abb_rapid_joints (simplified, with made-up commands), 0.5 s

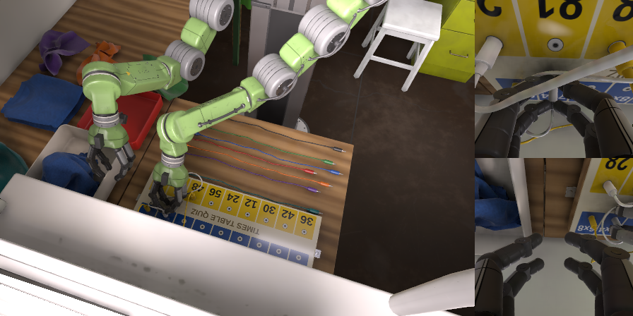R joints 17 16 29 79 149 122 29, 641 -322 163, 47 5 -88, -11 99 0, 26, tips 18 -21 147, 18 21 147, -18 21 146, -18 -21 147. L joints -39 46 2 48 136 82 109, 660 -172 67, 54 -2 -84, 0 100 -2, 0, tips 18 6 147, 18 -6 147, -18 -10 147, -18 7 146. Torso joints 664. Base. Camera 911 99 942, -46 -13 -88, -30 95 2
T_ROB_R: MoveAbsJ [17.1,16.5,29.4,79.3,148.6,122.2,28.7], v10, fine, tool0;
T_ROB_R: g_MoveTo 26.0;
T_ROB_R: Set_thumb [18.3,-20.9,146.6];
T_ROB_R: Set_index [18.4,21.1,146.9];
T_ROB_R: Set_middle [-18.4,20.9,146.5];
T_ROB_R: Set_ring [-18.4,-21.1,146.7];
T_ROB_L: MoveAbsJ [-39.5,45.6,1.7,48.2,135.6,82.4,108.8], v10, fine, tool0;
T_ROB_L: g_MoveTo 0.0;
T_ROB_L: Set_thumb [18.3,6.0,146.5];
T_ROB_L: Set_index [18.4,-6.4,146.5];
T_ROB_L: Set_middle [-18.4,-10.3,146.8];
T_ROB_L: Set_ring [-18.4,7.1,146.0];
Set_torso [664.1];
Set_base [0.0,0.0,0.0];

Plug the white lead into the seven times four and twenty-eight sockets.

T_ROB_R: MoveAbsJ [17.1,16.5,29.5,79.3,148.4,122.4,28.6], v10, fine, tool0;
T_ROB_R: g_MoveTo 25.9;
T_ROB_R: Set_thumb [18.3,-20.5,146.6];
T_ROB_R: Set_index [18.4,20.5,146.7];
T_ROB_R: Set_middle [-18.4,21.9,146.4];
T_ROB_R: Set_ring [-18.4,-20.6,146.4];
T_ROB_L: MoveAbsJ [-39.1,46.0,2.3,47.9,135.8,84.8,106.7], v10, fine, tool0;
T_ROB_L: Set_thumb [18.3,2.1,144.8];
T_ROB_L: Set_index [18.4,-1.6,144.5];
T_ROB_L: Set_middle [-18.4,-3.0,144.5];
T_ROB_L: Set_ring [-18.4,0.6,144.6];
Set_torso [663.3];
Set_base [-0.1,0.0,0.0];
